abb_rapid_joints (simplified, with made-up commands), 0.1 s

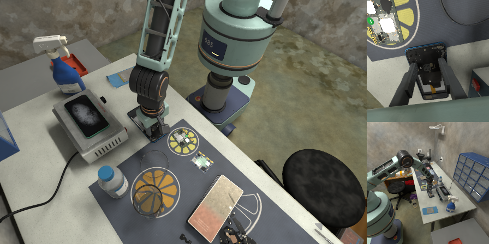R joints -10 60 10 84 -14 37 -64, 630 179 8, 0 0 -100, 100 1 0, 40. Torso joints 128. Camera 805 465 579, -40 -37 -84, -74 66 7
MoveAbsJ [-10.3,59.8,9.8,83.8,-14.1,37.5,-63.8], v10, fine, tool0;
g_MoveTo 40.1;
Set_torso [128.1];

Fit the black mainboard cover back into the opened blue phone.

MoveAbsJ [-10.4,60.4,9.7,83.6,-14.2,37.1,-63.7], v30, fine, tool0;
g_MoveTo 40.3;
